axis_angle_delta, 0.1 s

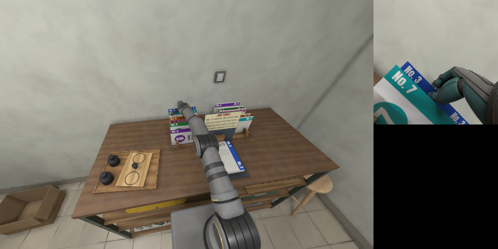R 799 66 150, 45 0 -89, 89 -1 45, 4, tips 13 32 104, 18 48 105, 3 48 105. Base. Camera 23 145 695, 73 -13 -67, -17 -99 0

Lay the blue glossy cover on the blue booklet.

position: 0.0 0.0 0.1; rotation: -0.29 -0.96 0.02 0.1; gripper: 0.0; thumb: 0.0 0.3 0.0; index: 0.0 -0.5 0.0; middle: 0.0 -0.5 0.0
base: 0.0 0.0 0.0
